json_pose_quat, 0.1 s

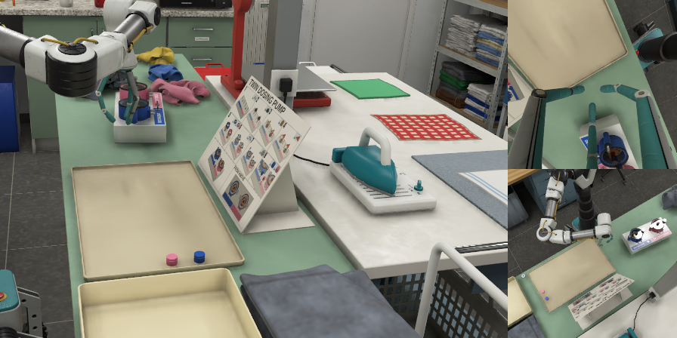R 451 -199 145, 1 1 -100, -36 93 0, 37, tips 0 -25 199, 22 12 199, -21 12 200. Base. Camera 24 -1851 752, 42 82 -40, 90 -43 7
{"arm": {"position": [0.451, -0.199, 0.145], "rotation": [0.003, -0.183, 0.983, 0.003], "gripper": 0.037, "thumb": [0.000, -0.025, 0.199], "index": [0.022, 0.012, 0.199], "middle": [-0.021, 0.012, 0.200]}, "base": [0.000, 0.000, 0.000]}

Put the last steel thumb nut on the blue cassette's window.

{"arm": {"position": [0.426, -0.263, 0.141], "rotation": [-0.002, -0.243, 0.970, 0.004], "thumb": [0.000, -0.024, 0.200], "index": [0.022, 0.013, 0.199]}}
